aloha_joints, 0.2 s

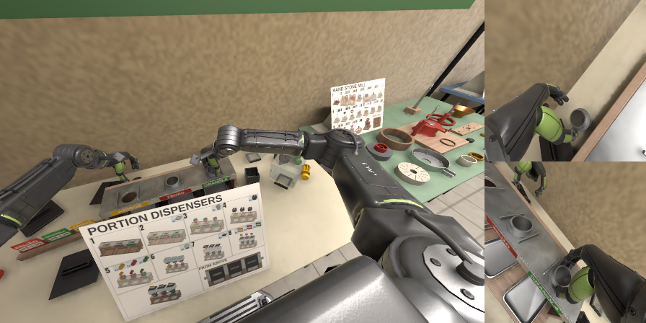R joints 76 35 -82 102 50 -67 51, 538 -77 149, 0 -1 -100, 94 35 0, 39, tips 15 19 124, 24 73 125, 7 73 125, -10 43 56, -22 42 51. L joints 72 34 -74 59 72 -51 4, 675 237 110, 0 1 -100, -94 34 0, 59, tips 15 -10 125, 24 -84 125, 6 -84 126, -10 -40 66, -22 -39 60. Torso joints 404. Base. Head -21 45. Camera 100 -29 615, 66 -26 -71, -37 -93 0
[1.262, 0.599, -1.284, 1.033, 1.250, -0.887, 0.070, 0.62, 0.015, -0.010, 0.125, 0.024, -0.084, 0.125, 0.006, -0.084, 0.126, -0.010, -0.040, 0.066, -0.022, -0.039, 0.060, 1.325, 0.614, -1.432, 1.781, 0.881, -1.171, 0.886, 0.41, 0.015, 0.019, 0.124, 0.024, 0.073, 0.125, 0.007, 0.073, 0.125, -0.010, 0.043, 0.056, -0.022, 0.042, 0.051, 0.404, 0.000, 0.000, 0.000, -0.375, 0.782]

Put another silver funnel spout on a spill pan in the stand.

[1.262, 0.599, -1.284, 1.033, 1.250, -0.887, 0.070, 0.61, 0.015, -0.010, 0.125, 0.024, -0.084, 0.125, 0.006, -0.085, 0.126, -0.010, -0.040, 0.065, -0.021, -0.039, 0.059, 1.325, 0.614, -1.432, 1.781, 0.880, -1.171, 0.886, 0.27, 0.014, 0.019, 0.124, 0.024, 0.072, 0.125, 0.007, 0.072, 0.125, -0.011, 0.043, 0.055, -0.022, 0.042, 0.051, 0.404, 0.000, 0.000, 0.000, -0.375, 0.782]
